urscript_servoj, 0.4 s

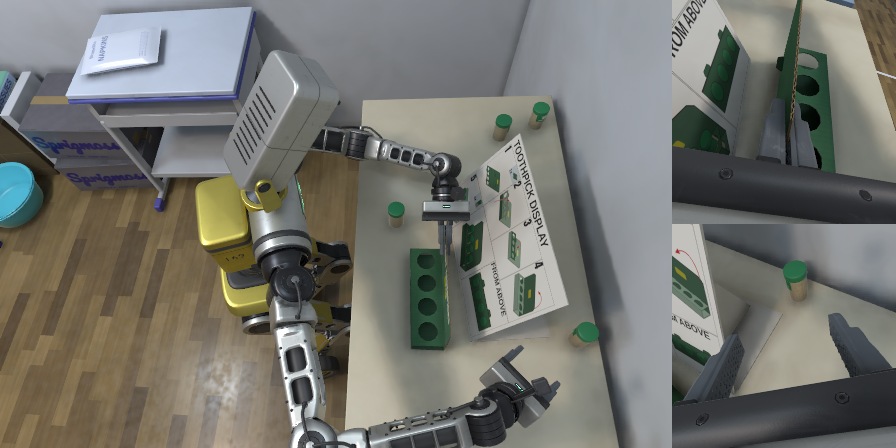R joints 69 94 -65 93 -57 46 -39, 489 -471 190, 74 36 -57, 44 -90 0, 79. L joints 52 5 -48 81 -86 72 -52, 420 -150 117, -26 -87 -42, -96 28 1, 1. Torso joints 329. Base. Camera 172 -577 1172, 0 48 -88, 97 -21 -11
servoj([1.1994, 1.6467, -1.1392, 1.6224, -0.9962, 0.8033, -0.6816]) # right
rq_move(72) # right
servoj([0.9023, 0.0878, -0.8380, 1.4183, -1.5049, 1.2519, -0.9140]) # left
rq_move(252) # left
set_torso([0.329])
set_base([0.000, 0.000, 0.0000])

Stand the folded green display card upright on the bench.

rq_move(211) # left
set_base([0.000, 0.000, -0.0001])
